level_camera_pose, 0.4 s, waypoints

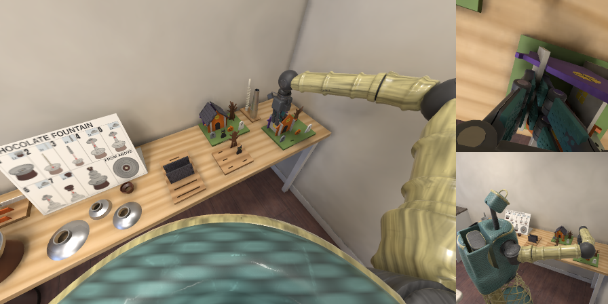R 269 602 704, 0 100 0, 87 0 49, 5. Base. Head -1 51. Camera 696, 0 78 62, 100 0 0
R567650426500600500587500549005 B500500500 E500500

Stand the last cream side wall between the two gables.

R567652426500600500587500549000
